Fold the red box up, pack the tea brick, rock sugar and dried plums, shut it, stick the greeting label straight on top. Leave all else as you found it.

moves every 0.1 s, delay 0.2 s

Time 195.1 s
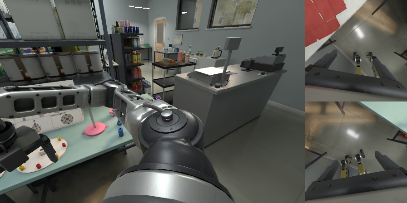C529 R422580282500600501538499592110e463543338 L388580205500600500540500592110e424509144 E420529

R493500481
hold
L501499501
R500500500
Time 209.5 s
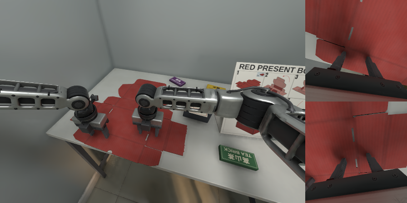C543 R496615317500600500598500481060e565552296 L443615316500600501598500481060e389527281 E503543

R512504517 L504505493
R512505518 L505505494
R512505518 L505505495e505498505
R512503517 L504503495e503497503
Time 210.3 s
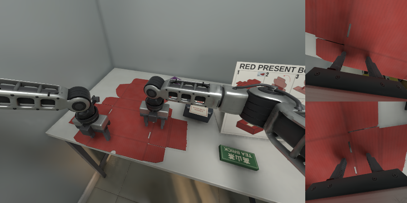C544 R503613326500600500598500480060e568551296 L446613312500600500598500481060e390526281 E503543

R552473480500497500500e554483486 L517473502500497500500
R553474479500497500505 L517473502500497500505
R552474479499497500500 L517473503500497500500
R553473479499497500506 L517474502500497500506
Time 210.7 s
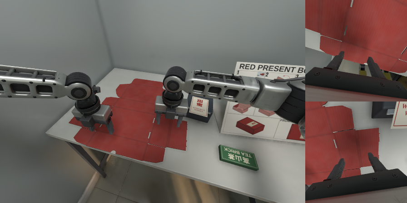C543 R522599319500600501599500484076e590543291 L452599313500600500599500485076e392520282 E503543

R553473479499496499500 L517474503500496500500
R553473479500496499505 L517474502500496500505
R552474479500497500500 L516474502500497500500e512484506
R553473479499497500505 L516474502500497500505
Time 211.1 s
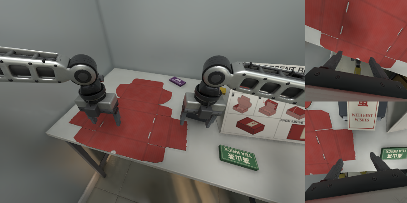C543 R545588310500600501599500489087e609537277 L460588314500600500599500490087e396515285 E503543

R553473479499496499500 L517474503500497500500
R549475480499497499500 L516476502500497500500
R531485487499498500500 L510485502
R511494495 L503495500
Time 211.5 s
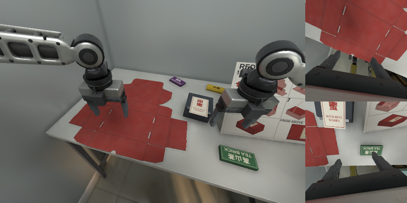C543 R566577301500600500600500494092e623532257 L467577315500600500600500494092e401509287 E503543

R501499500
R500500501500500499500
hold
B500500499
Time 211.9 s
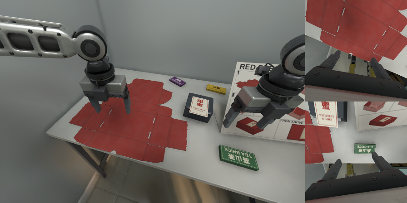C543 R569576300500600500600500495092e625532254 L467576315500600500600500495092e402508288 E503543

B501500494
B502500485
B504500473
R501500500 L501500501 B506500461
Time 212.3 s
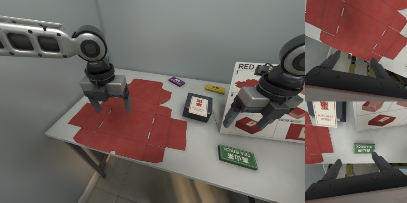C543 R569576300500600500600500495092e624532255 L467576315500600500600500495092e401508287 E503543

B507500451
B508499443
R500500499 L501500500 B510499435
B511499429
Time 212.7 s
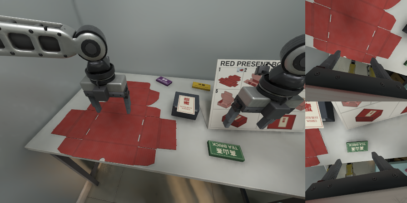C543 R570576300500600500600500495092e624532257 L468576315500600500600500495092e400508285 E503543

R501501500 B511500424
B511499422
B512499420
R500500500 L501500500 B512499421
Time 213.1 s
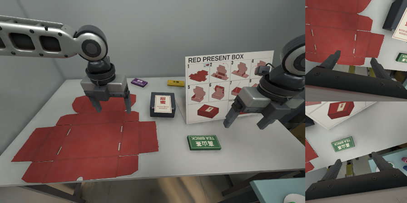C543 R570576299500600500600500495092e624532257 L468576315500600500600500495092e400508284 E503543

B511499423
B510499427
B510500432
B509500439
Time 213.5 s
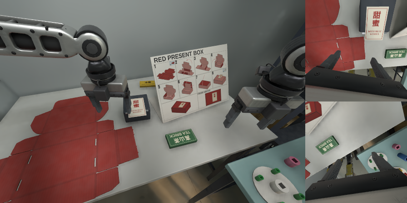C543 R570576299500600500600500495092e625532254 L468576315500600500600500495092e402508288 E503543

L499500500 B508500448
B506499457
R499500500 B505500468
L499500500 B503500479
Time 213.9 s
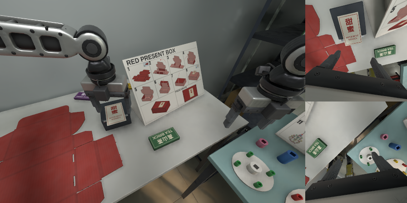C543 R570576299500600500600500495092e624532256 L468576315500600500600500495092e401508286 E503543

R499500501 B501500490
L499500499
R500500500 B500500499
B501500497
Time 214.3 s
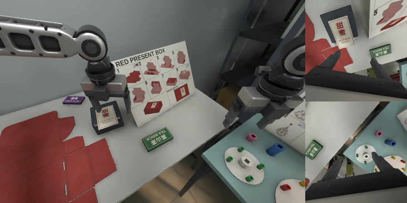C543 R569576300500600500600500495092e625532255 L468576315500600500600500495092e402508288 E503543

B501500494
B501500493
L500500500 B501500492
B502500491
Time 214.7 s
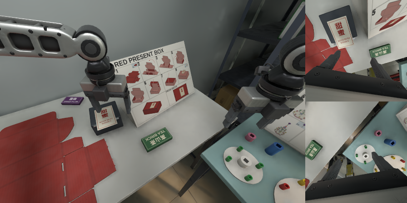C543 R569576300500600500600500495092e624532255 L468576315500600500600500495092e402508287 E503543

B502500489
B502500488
B502500487
B502500486
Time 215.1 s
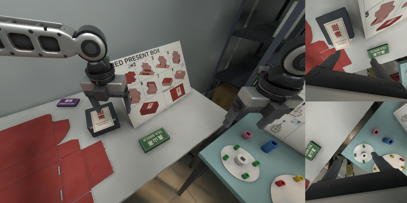C543 R569576300500600500600500495092e624532255 L468576315500600500600500495092e401508287 E503543

B502500485
B502500484
B502500483
B502500483
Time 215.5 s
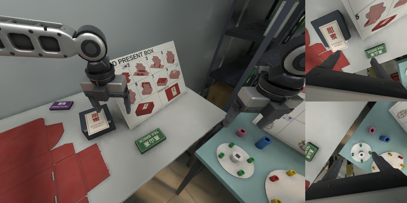C543 R569576300500600500600500495092e624532255 L468576315500600500600500495092e401508287 E503543

B503500483
B503500482
B503500482
B502500482
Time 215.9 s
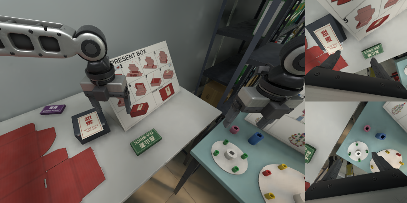C543 R569576300500600500600500495092e624532255 L468576315500600500600500495092e401508287 E503543

B502500482
B503500482
B503500483
B503500484
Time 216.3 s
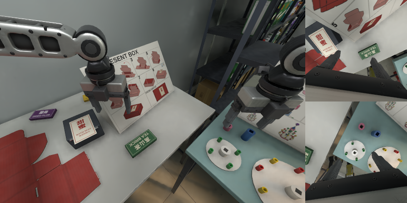C543 R569576300500600500600500495092e625532255 L468576315500600500600500495092e402508288 E503543

B502500484
B502500485
B502500486
B502500487
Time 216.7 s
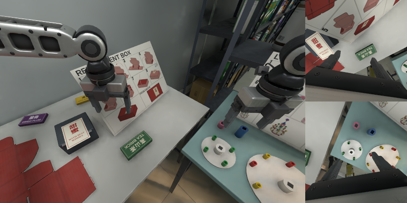C543 R569576300500600500600500495092e624532255 L468576315500600500600500495092e401508287 E503543

B502500487
B502500489
B501500490
B501500492
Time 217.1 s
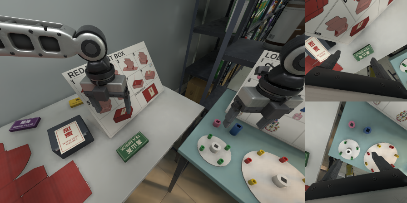C543 R569576300500600500600500495092e625532255 L468576315500600500600500495092e402508288 E503543

B501500493
B501500495
B501500496
hold
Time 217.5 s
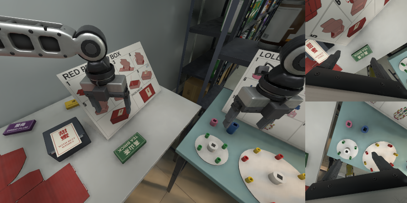C543 R569576300500600500600500495092e625532255 L468576315500600500600500495092e402508288 E503543

hold
hold
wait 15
L483496482499490499500
L466491464499479497500
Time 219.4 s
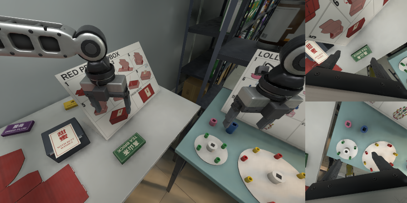C543 R569576300500600500600500495092e625532255 L468576315500600500600500495092e402508288 E503543

L458489455499474497500
L457489458498474497500
L452489471498474497500
L445489485498474497500
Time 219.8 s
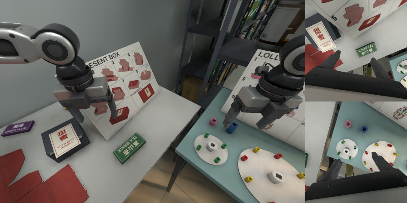C543 R569576300500600500600500495092e625532255 L454572301504600500597496523092e384512269 E503543

L441490494497475497500
L440490498497475497500
L440489499498474498500
L440491501498474498500
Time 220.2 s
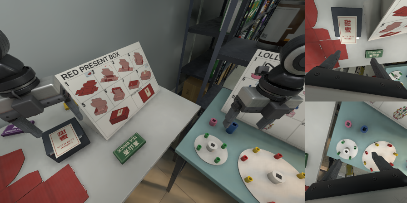C543 R569576300500600500600500495092e625532255 L431568295510600499581493558092e372526245 E503543

L443500510498474498500
L446510521498474498500
L449517528498474498500
L452521532498474498500
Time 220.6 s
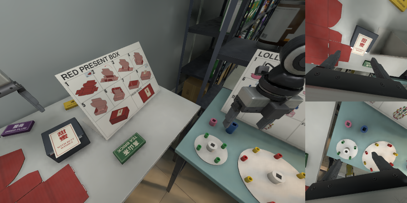C543 R569576300500600500600500495092e625532255 L407566297514599501554491584092e371533234 E503543

L463526540498474498500
L474530546498474498500
L480532550499474498500e506483536
L483532551499474498500e510483541
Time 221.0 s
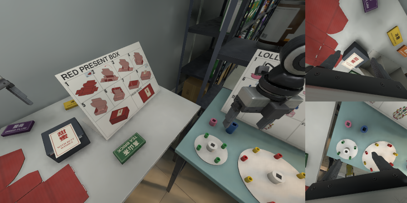C543 R569576300500600500600500495092e625532255 L389575312518598503518493598092e371529241 E503543

L490528553499474498500e514486546
L498524556500474498500e519493552
L505522558500474498500e524499553
L508520558499475498500
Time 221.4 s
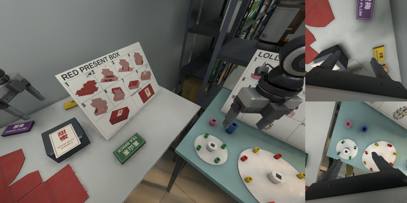C543 R569576300500600500600500495092e625532255 L384587331519598507485496599092e375524255 E503543

L509518554499476498500
L508517550500478498500
L506513537500484498500
L504507519500492499500
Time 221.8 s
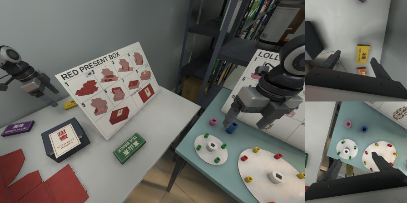C543 R569576300500600500600500495092e625532255 L387596356520597512447500585092e391528283 E503543

hold
hold
hold
L506514506500499501494
